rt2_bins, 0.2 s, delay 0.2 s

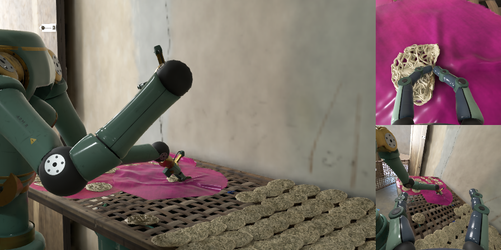R 379 -75 1169, -18 98 -7, 91 20 36, 83, tips 0 -50 96, 0 49 97. L 423 485 779, 45 55 -70, 68 -72 -13, 1, tips 0 -2 94, 0 -13 96. Camera 438 -1083 1240, 0 99 -17, 100 0 2

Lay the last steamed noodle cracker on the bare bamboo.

0 128 128 128 128 128 128 0 128 128 128 128 128 128 129 127 141 128 128 128 255 128 126 126 128 130 126
